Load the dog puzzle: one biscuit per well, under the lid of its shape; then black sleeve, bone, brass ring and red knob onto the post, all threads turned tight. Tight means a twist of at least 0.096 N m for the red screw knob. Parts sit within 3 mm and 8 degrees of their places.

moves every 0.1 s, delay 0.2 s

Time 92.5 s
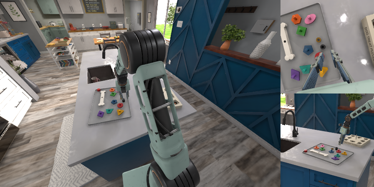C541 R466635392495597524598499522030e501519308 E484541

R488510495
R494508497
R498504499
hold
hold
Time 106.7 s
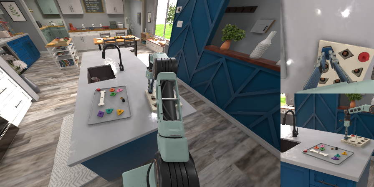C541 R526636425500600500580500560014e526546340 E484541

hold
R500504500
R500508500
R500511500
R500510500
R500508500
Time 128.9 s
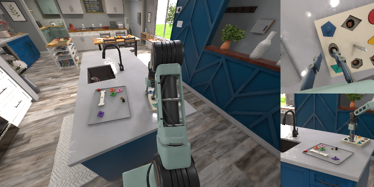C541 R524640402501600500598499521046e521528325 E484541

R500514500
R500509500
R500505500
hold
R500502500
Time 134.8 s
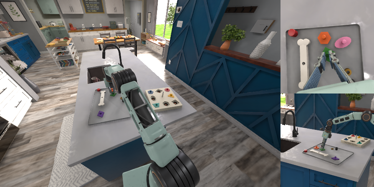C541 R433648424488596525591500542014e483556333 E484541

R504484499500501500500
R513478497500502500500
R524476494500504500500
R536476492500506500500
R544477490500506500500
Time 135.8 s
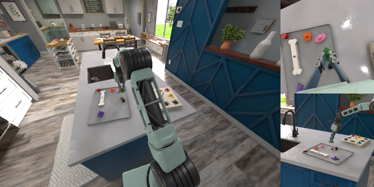C541 R464629417492596527596500528014e499530321 E484541

R551489488499506500500
R551491489500507499500
R550492489500507499500
R551492488500507500500
R551493488499506500500
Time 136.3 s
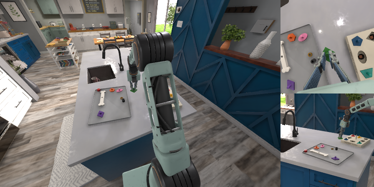C541 R489624411495596528598500517014e509521314 E484541

R552494488499506500500
R551495488499506500500
R551496488500506499500
R551496488500507499500
R551497488499507500500
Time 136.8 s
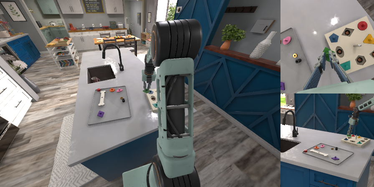C541 R517621405498596528600500506014e519515307 E484541

R551499488499506500500
R551500489500506499500
R551501489500507499500
R551503488500507500500
R551506488500506500500
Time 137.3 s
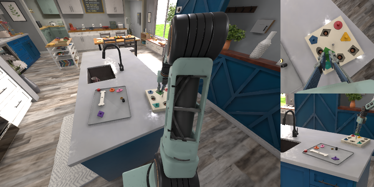C541 R548620398502596528600500492014e529512303 E484541

R549509489500506499500
R547513489500507499500
R538518491500506499500
R529522493500505499500e508508512
R516523497500504500500e505508513
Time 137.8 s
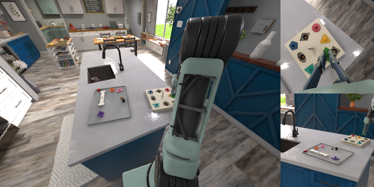C541 R573626392506596527598500481014e537514305 E484541

R506522499500503500500
R501517500
R499511499
R500505499
R500502500500501500500
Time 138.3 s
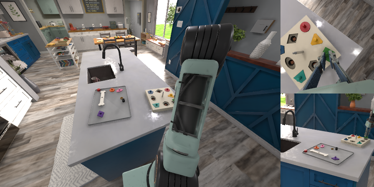C541 R578636391507596527597500477014e539517310 E484541

R500500501
hold
R500500500
R500504500
R500508500
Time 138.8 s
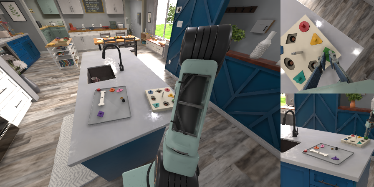C541 R578637391507596527597500476014e539517310 E484541

R500510500
R500510500
R500508500
R500506500
hold
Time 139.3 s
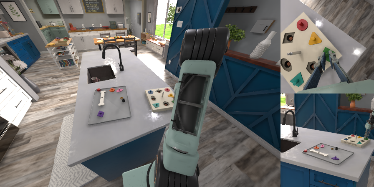C541 R578641391507596527597500476014e539519312 E484541

hold
R500501500500500500510
hold
hold
hold
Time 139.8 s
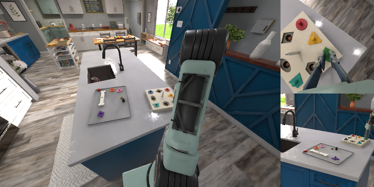C541 R578642391507596527597500476021e540519313 E484541

R499499500
R499492500
R498484500
R489478498499501500500
R478475497499502501506
R463478494498502501500
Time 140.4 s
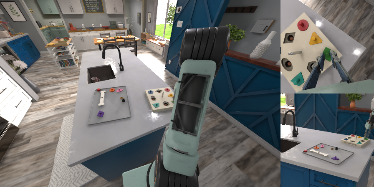C541 R577639391507596527597500476024e539518311 E484541

R455483492498502501500
R449488492498502500500
R447491491498502500500
R448494491498502501500
R448496491498503501500
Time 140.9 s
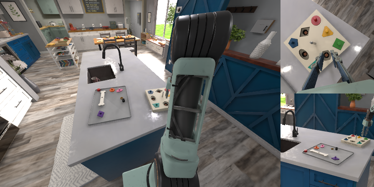C541 R557628388507597524596500472030e528512302 E484541

R447498491497503501500
R445498492497502501500
R447499492498502501500
R448501491498502502500
R447502491498502502500
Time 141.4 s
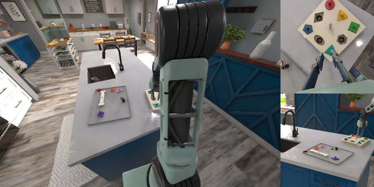C541 R528626383508598520595499468030e519509295 E484541

R446502491498503501500
R447502491498503501500
R446503491498502501500
R447504491498502501500
R448504492498502502500
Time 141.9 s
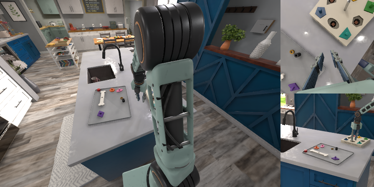C541 R497627377507598516593499462030e508510294 E484541

R447505491498502502500
R447506491498502501500
R446507491498502501500
R447507491498502501500
R448507491499503502500
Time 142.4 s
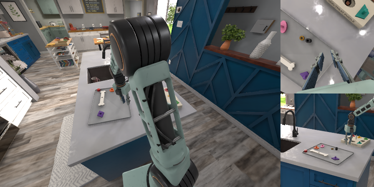C541 R468629372506599512591499459030e496515297 E484541

R448508491499503502500
R448510491498502502500
R451511492498502501500
R456510493499502501500
R463510494
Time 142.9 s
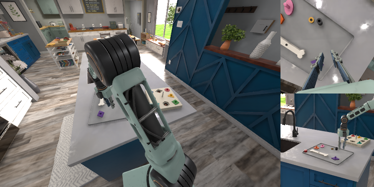C541 R442633367505600509589500455030e485522300 E484541

R471510495499501502500
R477510496
R485510498500501501500
R492508499
R498504500
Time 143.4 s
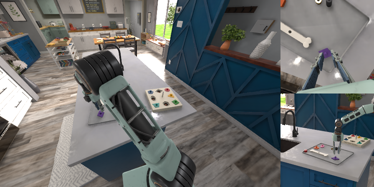C541 R422640364504600506588500452030e474531302 E484541

R500501500
hold
hold
R500507500
R500513500
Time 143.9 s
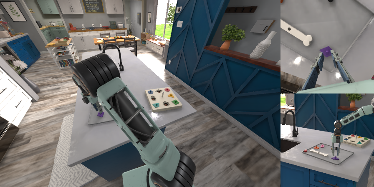C541 R421641364503600507588500452030e473532302 E484541

R501515500
R501512500
R500507500
R500505500
hold
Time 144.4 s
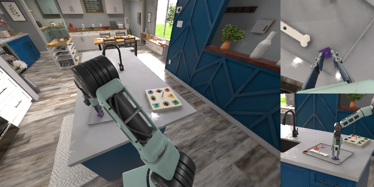C541 R421647364503600507588500452030e472534303 E484541

hold
R500500500499500500470
hold
R500500500500500500500
hold
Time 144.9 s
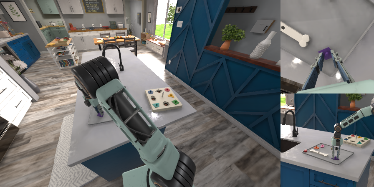C541 R421648364503600506588500452027e471535304 E484541

hold
hold
hold
hold
R501492501
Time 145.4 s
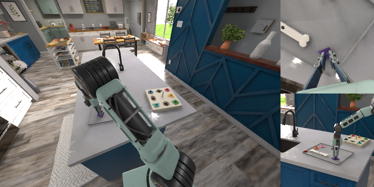C541 R421648364503600506588500452014e471535304 E484541

R504484502500499500500
R512479506500496500500
R522478512500492500500
R532479517500490500500
R540481520500489500500
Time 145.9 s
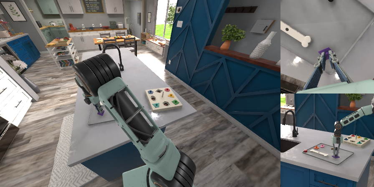C541 R425641366503600507590500456014e477530304 E484541

R544483522499488500500
R545486523499488499500
R546489524500489499500
R546490524500488499500
R545491523500488500500
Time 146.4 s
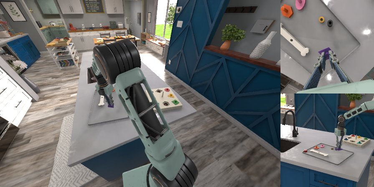C541 R445632376501600507597500474014e488524306 E484541

R547493524500488500500
R547494524500488500500
R546494524500489499500
R545495524501489499500
R546497524501488499500
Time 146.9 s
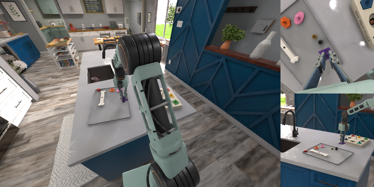C541 R470628389500600507600500496014e501521311 E484541

R547497525500488500500
R547497524500488500500
R547499524500488500500
R546500524501488500500
R546501524501488499500
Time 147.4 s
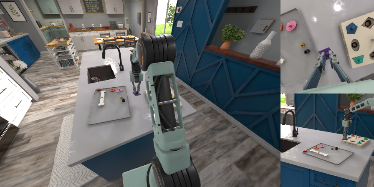C541 R496626403499600507598500518014e513523318 E484541

R546501524500488499500
R546503524500488500500
R546505525501489500500
R546506524501489500500
R543508522500488499500
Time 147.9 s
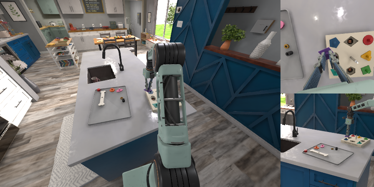C541 R523627417497600506591500542014e527533330 E484541

R538510520500489499500
R531512517501491500500
R525513513501492500500
R518514509501494500500
R509512506501497499500
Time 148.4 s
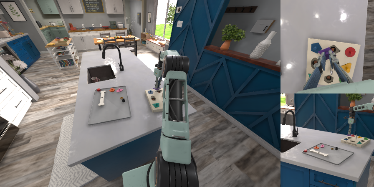C541 R543631427496600505582500558014e536544338 E484541

R504510503500498499500
hold
R500502500
hold
hold
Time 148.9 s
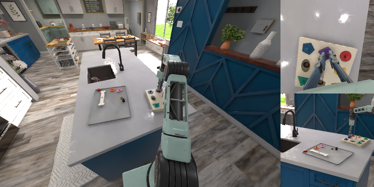C541 R548637430497600505577499563014e539550341 E484541

R500504499
R500508498
R499509498
R499509499
R500508500
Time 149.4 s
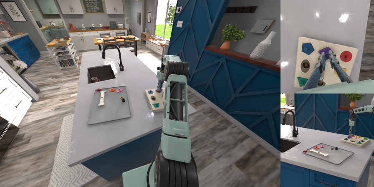C541 R548639430497600505577499563014e539550341 E484541

R500506500
hold
hold
hold
R500501500500500500510
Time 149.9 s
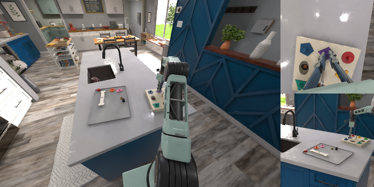C541 R548642429497600505577499563014e539550341 E484541

hold
hold
hold
R500495500
R500488500
R495480501501500501500
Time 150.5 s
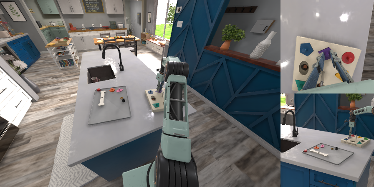C541 R548642429496600505577499563024e539550341 E484541

R486474501502500502500
R473474502502499502506
R460478503503499502500
R451484505503499503500
R449488505504499503500
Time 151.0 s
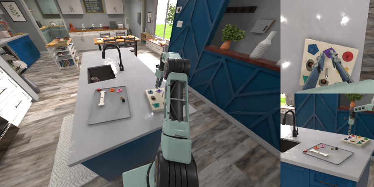C541 R539631430494599508577500564029e535544338 E484541

R448493505504500503500
R447495504504500504500
R446498505504499504500
R447499505504499504500
R446501505504499503500
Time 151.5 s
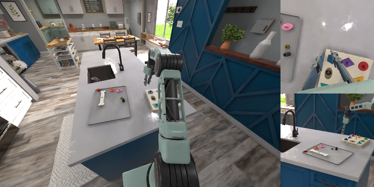C541 R511626433488598515576499564030e525540336 E484541

R447502505504499503500
R447503505504499504500
R448504505504499504500
R447506505504499504500
R447507505504499503500
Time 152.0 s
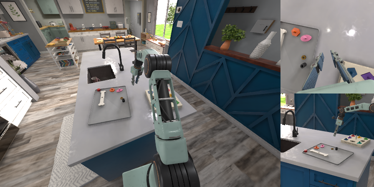C541 R482627435481596522575500566030e514542336 E484541

R448507505504499503500
R447508505504499504500
R449509505504500504500
R450511505504500504500
R453512505504499504500
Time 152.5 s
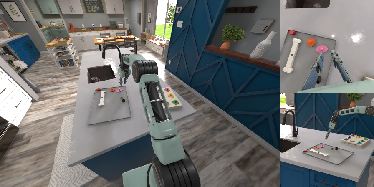C541 R456630437476593527574500567030e504548338 E484541

R461512504504499503500
R468512503504499503500
R474512502503499503500
R483510502502500502500
R491509501501500501500
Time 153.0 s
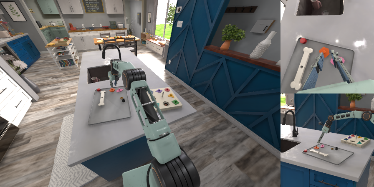C541 R431637440470589534573499568030e492560339 E484541

R496506501
hold
hold
hold
R500507500
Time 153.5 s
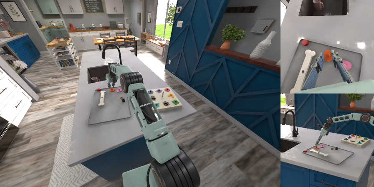C541 R427641440469588535573500568030e490562340 E484541

R500514500
R500515500
R500511500
R500508500
R500505500
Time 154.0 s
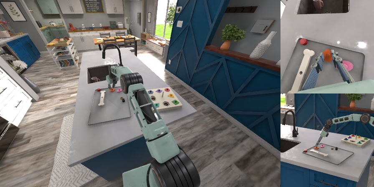C541 R427645440469588534573500568030e490564340 E484541

R500502500
hold
R500500500500500500470
hold
hold
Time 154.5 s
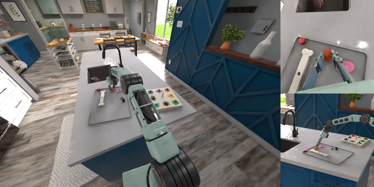C541 R427647440469588535573500568030e490565340 E484541

hold
hold
hold
hold
hold
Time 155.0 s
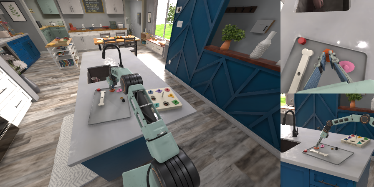C541 R427647440469588534573500568014e490565341 E484541

R501492500
R502484499
R509476496500502500500
R518474492500503500500
R530472488500504500500
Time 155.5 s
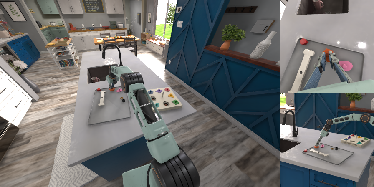C541 R429642439469588535574499567014e491560339 E484541

R538476484500505500500
R543481481499505500500
R546485480499504500500
R548489480499504500500
R548492480499505499500
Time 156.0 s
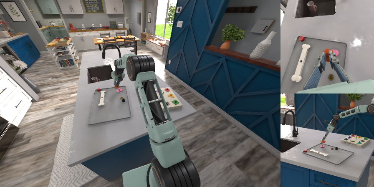C541 R447630432471588538579500561014e501541332 E484541

R547494480499505499500
R547495480499505499500
R549496479499505500500
R548497479499505500500
R548499480499505500500
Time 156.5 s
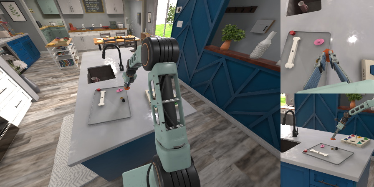C541 R475626420475588541585500553014e517522318 E484541

R548499480499504499500
R548500479499504499500
R548501480500505500500
R548502479500505500500
R549503480499505500500
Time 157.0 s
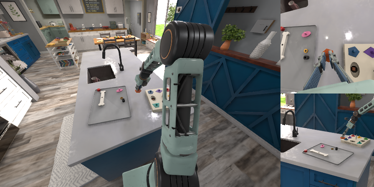C541 R502626409479588542589500546014e529515307 E484541

R547504480499505500500
R548505480499505499500
R548505479500505499500
R547506480500505500500
R547507480499505500500e512498489
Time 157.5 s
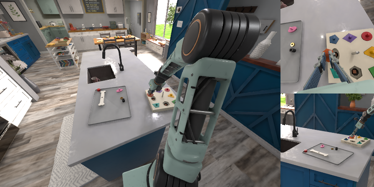C541 R525627399483588544592499538014e536511300 E484541

R545509481499505500500e511499492
R539509483499504500500
R533509486500504499500
R526510489500503499500
R519510491500502500500
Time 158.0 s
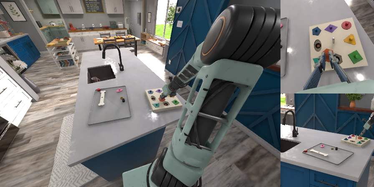C541 R551632388487588545596500529014e545511294 E484541

R513510495499502500500
R507508497
R502504499
hold
hold
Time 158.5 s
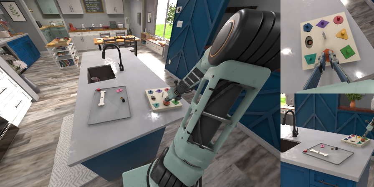C541 R557636385488589545596500527014e549512294 E484541

R500504500
R500508500
R500510500501500500500
R500509500
R500508500
